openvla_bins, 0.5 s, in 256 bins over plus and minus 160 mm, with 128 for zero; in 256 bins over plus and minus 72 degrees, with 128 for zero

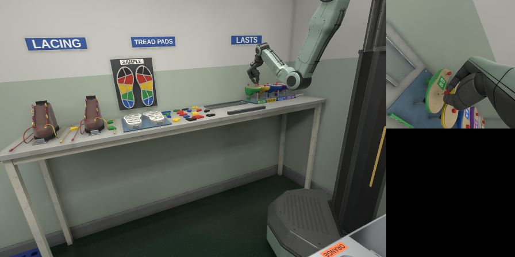R 468 -352 1434, 38 80 45, -39 -30 87, 0, tips 19 41 148, 22 69 150, 8 53 83, -13 49 74. Base. Camera 1111, -7 -95 -31

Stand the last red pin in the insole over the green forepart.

128 131 128 130 128 129 0 128 128 128 128 128 128 128 128 128 128 128 128 128 128 128
